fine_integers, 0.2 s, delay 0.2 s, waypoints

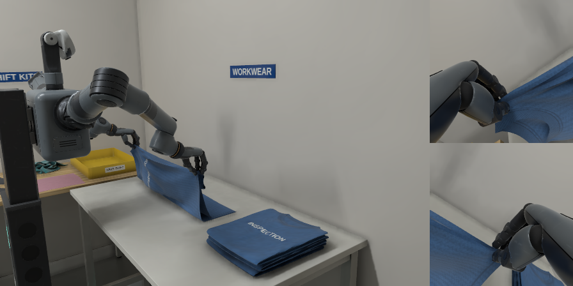R 484 -296 1017, 37 10 -92, 93 0 37, 3, tips 15 32 124, 24 50 125, 6 53 127, -13 48 121. L 476 327 1012, 41 1 -91, -91 -1 -41, 1, tips 19 -41 121, 25 -59 125, 6 -58 125, -13 -51 121. Base. Camera -222 -1450 1405, 55 81 -20, 82 -57 -3
48377,-29603,101659,20327,20725,5014,280,1491,3234,12367,2373,5013,12476,560,5316,12651,-1264,4797,12137,47613,32708,101152,-19980,19740,-4248,68,1864,-4122,12122,2457,-5914,12531,560,-5765,12501,-1293,-5109,12121,0,0,0

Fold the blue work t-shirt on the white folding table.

45615,-30162,99372,21401,22529,6885,0,2080,6479,10990,2176,3050,11494,560,4012,11958,-1218,4788,12133,44672,32679,98357,-19949,19725,-4258,0,2064,-6302,11125,2263,-4058,11780,560,-4759,12002,-1301,-5103,12123,0,0,-1
